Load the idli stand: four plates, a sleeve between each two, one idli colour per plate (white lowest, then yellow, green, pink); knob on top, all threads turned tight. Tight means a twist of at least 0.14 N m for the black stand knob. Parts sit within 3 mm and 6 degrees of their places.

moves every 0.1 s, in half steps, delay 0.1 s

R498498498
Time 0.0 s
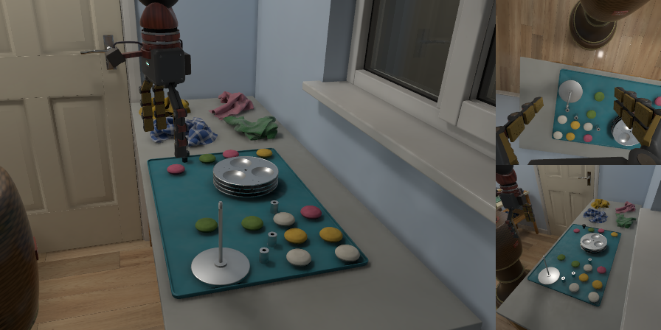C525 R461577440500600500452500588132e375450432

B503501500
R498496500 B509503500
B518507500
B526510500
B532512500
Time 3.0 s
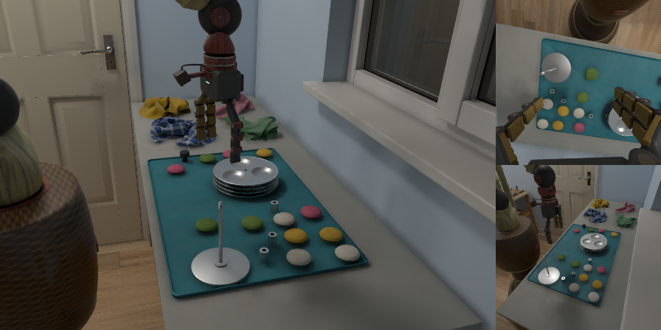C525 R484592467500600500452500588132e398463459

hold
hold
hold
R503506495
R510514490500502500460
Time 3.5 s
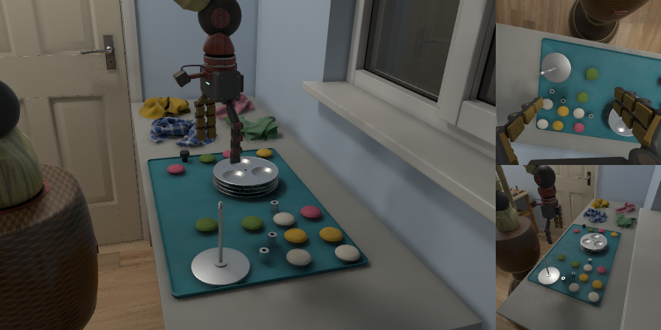C525 R484592467500600500452500588132e398465459

R523528480500504500460
R536542473500504500460
R544554465500504498500
R550562460500506498460
R551564458500506498460
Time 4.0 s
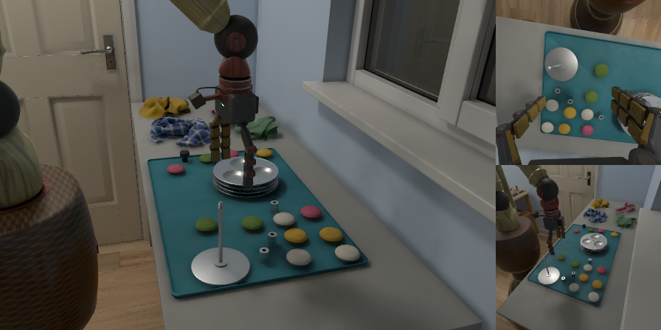C525 R493603461499600500455500589121e409469458

R552564460500506498460
R550564460500506498460
R546566463500506498460
R539564470500504498460
R527558479500504498460
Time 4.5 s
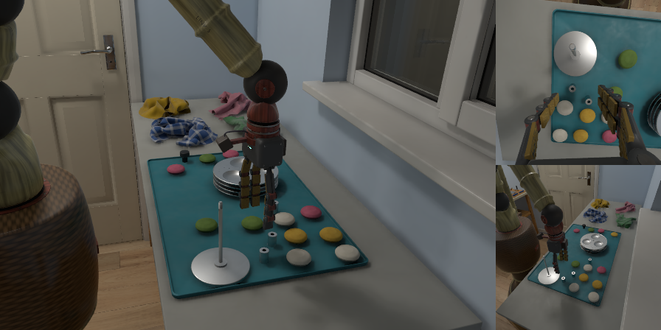C525 R507621450499600501460499592075e428480454

R514542489497502496465
R503524495
R496510501
hold
hold
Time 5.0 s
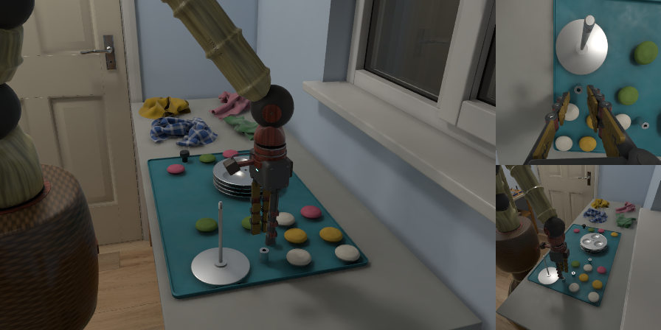C525 R510630448500600500461500592036e436486452

hold
hold
R498496500
R496492501
hold
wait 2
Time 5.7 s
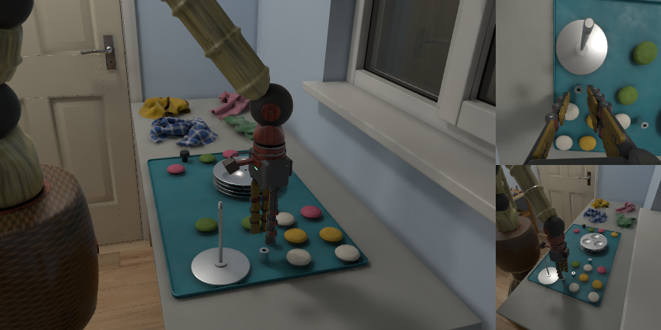C525 R510629448500600500461500592036e435486452

hold
R496514501
R496532501
R496544501
R498538500502500500500
R498528500
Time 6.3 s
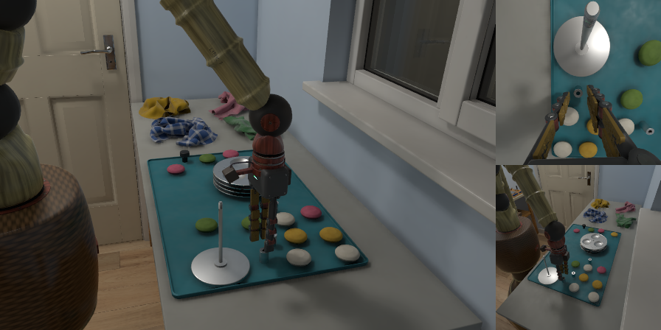C525 R509635448500600500461500592036e439489452

R498516500500500500478
R496508501
R496504501
hold
hold
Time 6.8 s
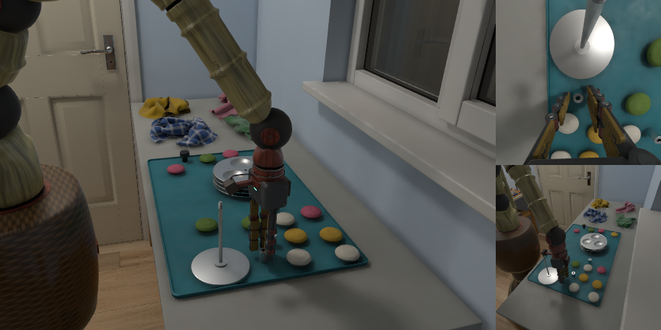C525 R509641448499600500461500592035e441492452

hold
hold
hold
hold
R498486500500500498492
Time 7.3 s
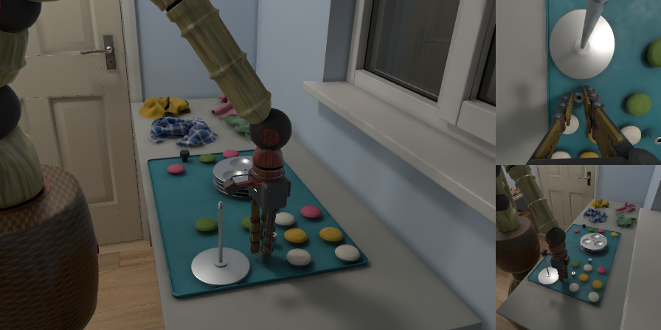C525 R509641448499600500461500592019e442492452

R496472503
R494452511500500500500
R488440525
R477450551
R465472576
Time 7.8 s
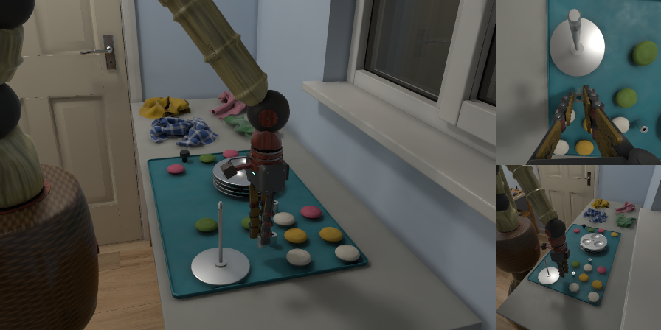C525 R508631451500600500461500592018e437487453

R457492589
R458500591
R457506589
R457506589
R455506590
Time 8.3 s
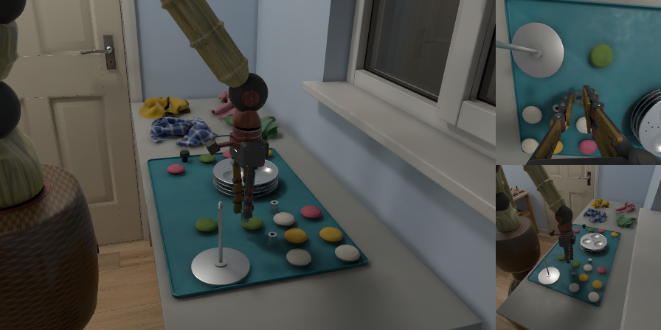C525 R498631475500600499461501592018e430483464

R459506589
R463514578
R469522563
R483524538
R493520516
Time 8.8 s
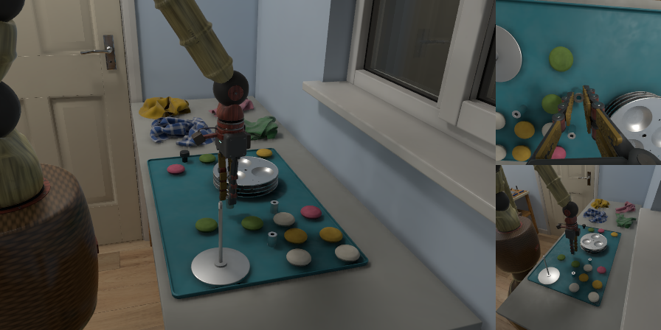C525 R488635495500600499461501592018e427483475

R498510500
hold
hold
hold
R500498500
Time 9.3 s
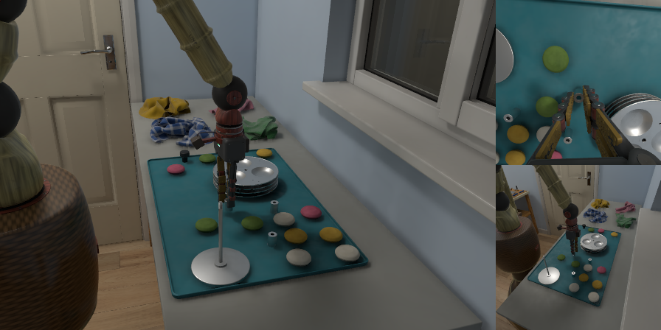C525 R488637496500600500461500592018e428485476

hold
hold
R500498498
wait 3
R500506498
R498514498500500500517
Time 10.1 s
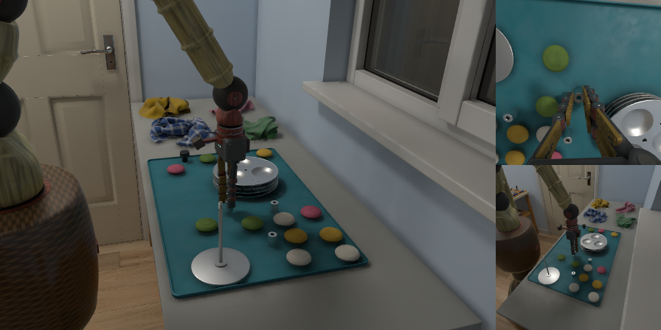C525 R488638496500600500461500592018e429485476

R498514498
R498506500
hold
R498498498
hold
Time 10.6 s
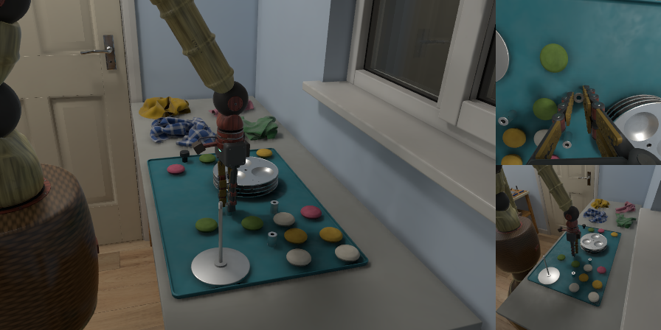C525 R488641496500600500461500592020e430487477

hold
hold
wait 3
R498494498
hold
R498496498
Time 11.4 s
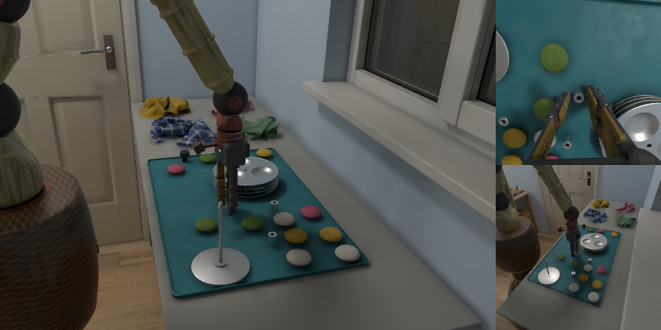C525 R488641496500600500461500592035e430487477

hold
R498498498
R498496498
R498486498
R498474500
R496454511498494498500
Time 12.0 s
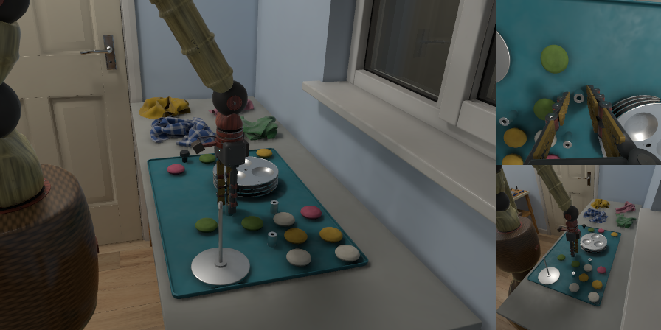C525 R488640496500600500461500592035e430486476

R490442524491488496482
R487446541486482492500
R481464552482476491500
R480478557482472489500
R480484559482472489500
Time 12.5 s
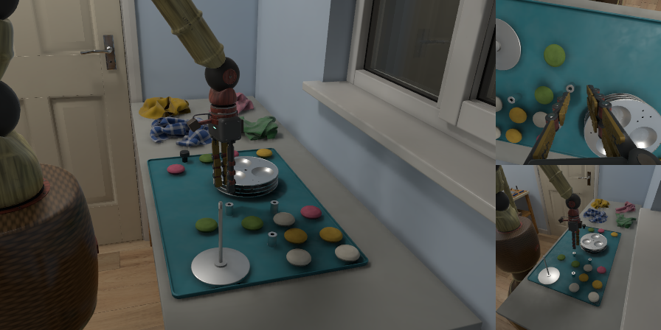C525 R486628503505599491450510586033e420480481

R480484557483472487500
R482482556485472486500
R482480556485474486500
R482482556485474484500
R482484556487472484500
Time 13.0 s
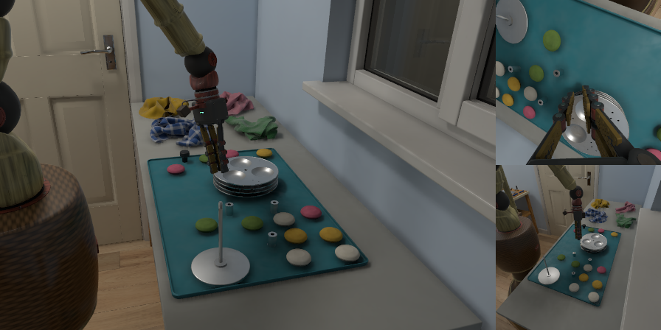C525 R481624519521595479433530568017e412480491

R480484555489472484500
R482482556489472484500
R482482556489474482500
R482484556490474481500
R482486556492472481500
